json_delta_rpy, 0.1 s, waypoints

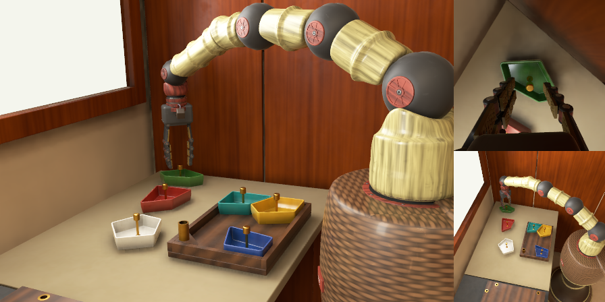R 566 -633 80, 0 0 -100, -95 -32 0, 53. Base. Camera 333 893 517, 5 -96 -26, -100 -5 -3

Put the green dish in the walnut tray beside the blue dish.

{"arm": {"position": {"x": 0.0, "y": 0.0, "z": -20.0}, "rotation": {"roll": 0.0, "pitch": 0.3, "yaw": -0.3}, "grip": 0.08}, "base": {"forward": 0.5, "left": 0.0, "turn_left": 0.0}}
